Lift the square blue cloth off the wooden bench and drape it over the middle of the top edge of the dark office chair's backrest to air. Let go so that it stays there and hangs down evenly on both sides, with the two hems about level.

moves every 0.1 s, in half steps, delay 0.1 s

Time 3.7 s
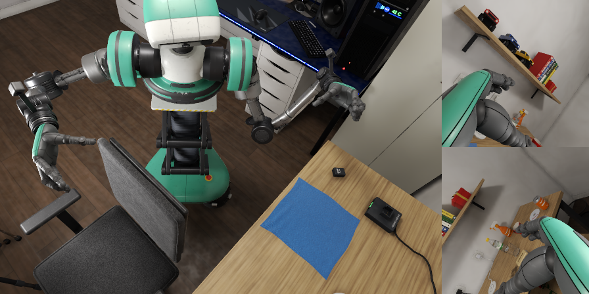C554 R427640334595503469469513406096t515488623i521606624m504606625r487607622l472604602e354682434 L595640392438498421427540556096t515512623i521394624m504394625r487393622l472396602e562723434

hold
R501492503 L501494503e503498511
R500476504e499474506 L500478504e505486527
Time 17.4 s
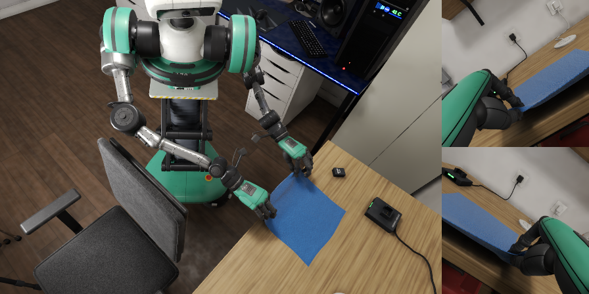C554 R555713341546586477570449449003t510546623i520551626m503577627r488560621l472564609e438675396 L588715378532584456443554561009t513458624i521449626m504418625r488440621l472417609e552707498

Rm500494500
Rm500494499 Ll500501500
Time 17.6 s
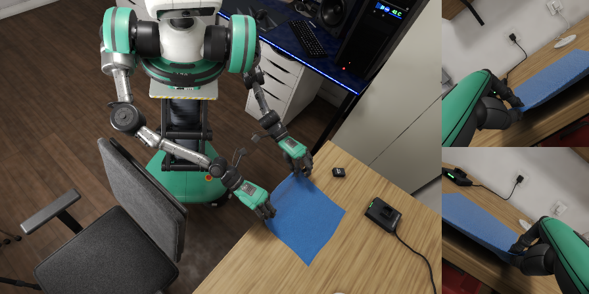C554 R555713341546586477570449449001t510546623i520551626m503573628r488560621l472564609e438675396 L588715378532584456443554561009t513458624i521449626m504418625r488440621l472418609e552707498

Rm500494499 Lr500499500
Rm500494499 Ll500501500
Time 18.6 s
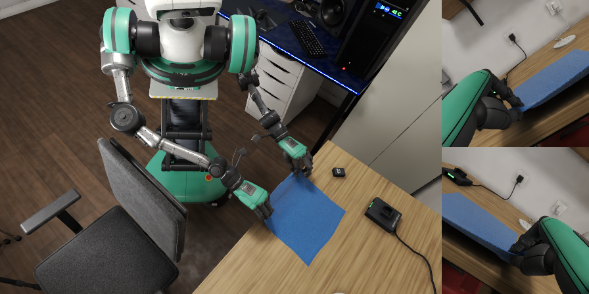C554 R555712341546586477569449449000t510546623i520551626m504559626r488560621l472564609e438675396 L587715378531584455443554562009t513458624i521449626m504418625r488440621l473421609e546709497

R471464501514502497500m500493497 L485462493500528512500l500501500e558478508
R465456499518502497500 L480452490502534515500l500501500
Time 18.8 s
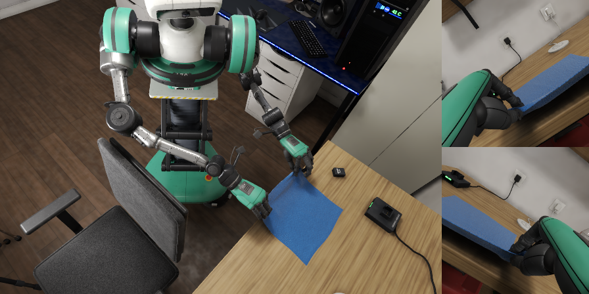C554 R553710341546586479569450447000t510545623i520551626m504559626r488560621l472564609e435674395 L586712378527585454445553565009t513458624i521449626m504419625r488440621l473421609e549708497

R459448498521502497500e454454479 L475444487502538515500r500499500
R455448500521502497500t507519493 L474444486501542517500l500501500
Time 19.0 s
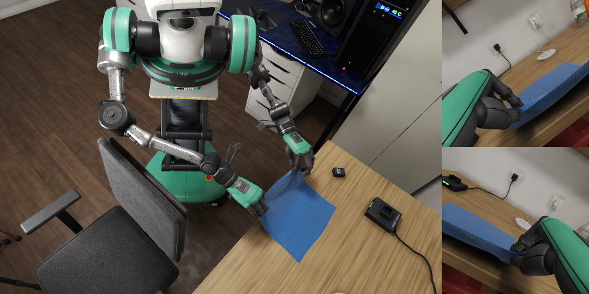C554 R548704341547587486567454442000t510545623i520551626m503559626r488560621l472564609e431671393 L583706376513586451453549573009t513458624i521449626m504419625r488441621l473422609e558705498

R454448502522502495500 L472442485501542517500l500501500
R450448504519502496500 L470442484501542517500r500501500l500501500
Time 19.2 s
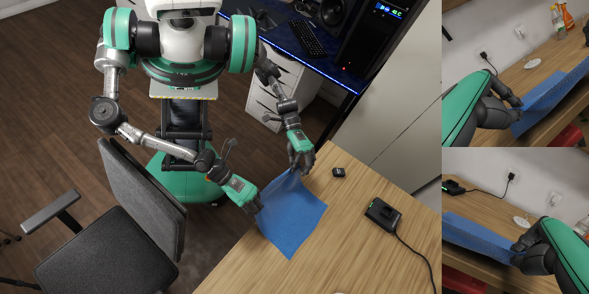C554 R543699342549587492566457438000t510546623i520551626m503559626r488560621l473564609e425666391 L580700374500587450462546580009t513458624i521449626m504419625r488440621l473423609e568699498

R441448508515504495500 L463444479500538514500l500501500
R429452515512506496500 L453448477498534511500l500501500
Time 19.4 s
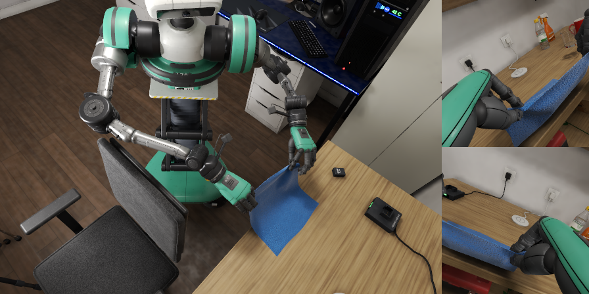C554 R538693342550587497565461435000t510546624i520551626m503559626r488560621l472564609e420663389 L576694372487587452472543586009t513458624i521449626m504419625r488441621l473423609e577693497

R415456522508510495500 L439452473497532505500r500499500l500501500
R404458529503512495500 L428456469497528501500l500501500
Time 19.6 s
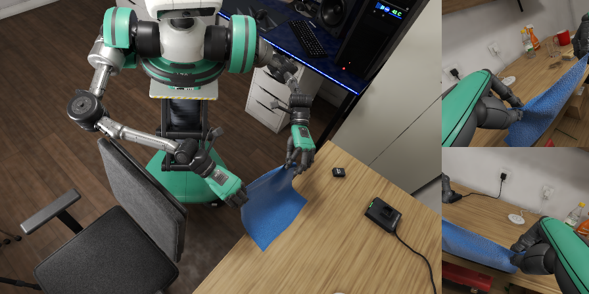C554 R530688344551586499562462431000t510546624i520551626m503559626r488560621l472564609e412661390 L570689369479586453481543588009t513458624i521450626m504419625r488441621l473424609e583689493

R396462534500514496500 L421458467496526500500l500501500
R394462537500514496500 L419460468496524500500r500501500l500501500
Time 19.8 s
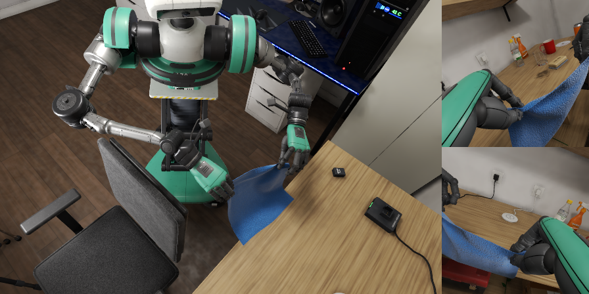C554 R519684347553585497558461428000t510546624i520551626m503559626r488560621l472564609e401661392 L562684366474585455490544589009t513458624i521450626m504419625r488440621l472424609e588686488

R394464542500512496500 L415464470494524499500l500501500
R396470546504508498500 L410468470495524497500l500501500e541446434
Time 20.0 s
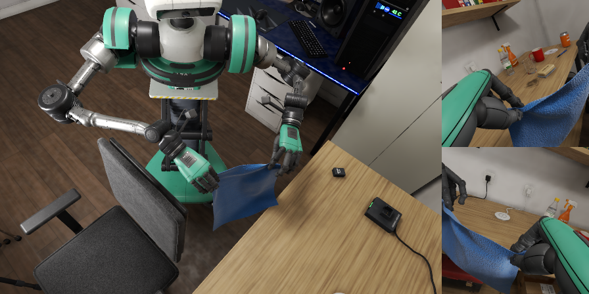C554 R507679351554584493553460425000t510546624i520551626m503559626r488560621l472564609e390661396 L553680362470585456499546589008t512457624i521450626m504419625r488441621l472425609e592682481

R399478552507502500500 L404476473495522497500r500499500l500501500e539436430
R403484560511496502500 L401484478496522500500l500501500
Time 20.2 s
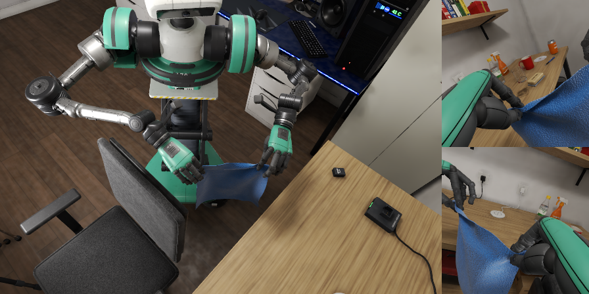C554 R496676356555583493551460423000t510546624i520551626m503559626r488560621l472564609e379660402 L543676359468585457507547588008t512457624i521450626m504419625r488441621l472425609e597677474

R411492562514492504500 L404494484496520500500l500501500e511468429
R420496560516488505500 L408498485496518500500t505479491r500501500l500501500e483526426
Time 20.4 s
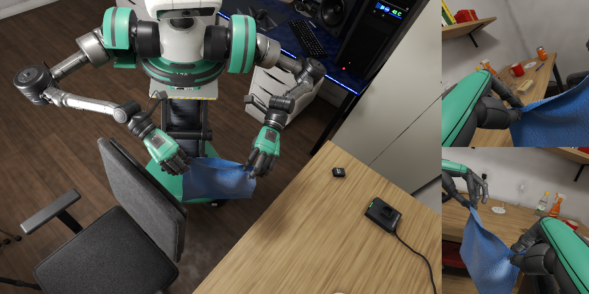C554 R485675362554584497552464423000t510546624i520551626m503559626r488560621l472564609e369657410 L532675356465584459515548586008t512457624i521450625m504419625r488440621l472426609e600669466

R422500560518490504500 L403500486497518501500l500501500e459564418
R418502559520492506500 L391500489497520501500l500501500
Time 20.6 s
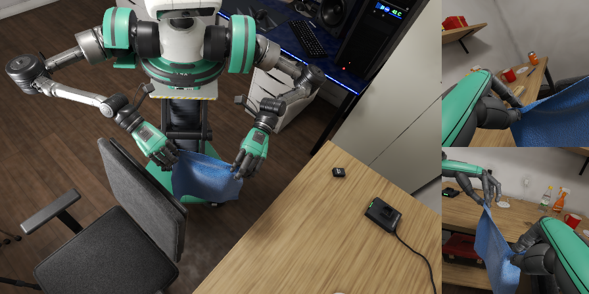C554 R477675369552585504556469423000t510546624i520551626m503559626r488560621l473564609e362653418 L522675355463584460520549585008t512457624i521450625m504419625r488441621l472427609e599671458

R412506553525496509500 L388504494496520500500r500499500l500501500
R413508545530500509500 L389506496497520501500l500501500
